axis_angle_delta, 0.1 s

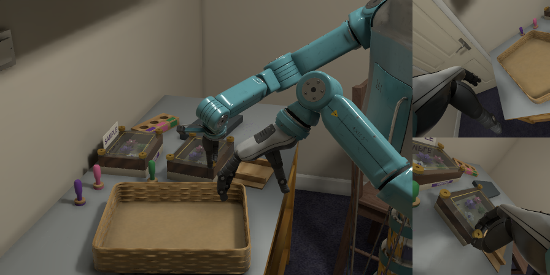R 505 -259 863, 1 0 -100, -22 -97 0, 21, tips 16 30 124, 24 66 126, 6 67 125. L 478 233 1056, 0 0 -100, -100 0 0, 96, tips 15 12 123, 21 -106 124, 4 -106 125. Base. Camera 652 1047 1547, -9 -90 -42, -99 10 -1

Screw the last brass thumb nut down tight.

right position: -0.1 -0.1 0.0; rotation: 0.01 0.01 1.00 28.6; gripper: 2.5; thumb: -0.1 -0.3 0.0; index: -0.1 0.3 0.0; middle: 0.0 0.2 0.0
left position: 0.0 0.0 0.0
base: 0.0 0.0 0.0
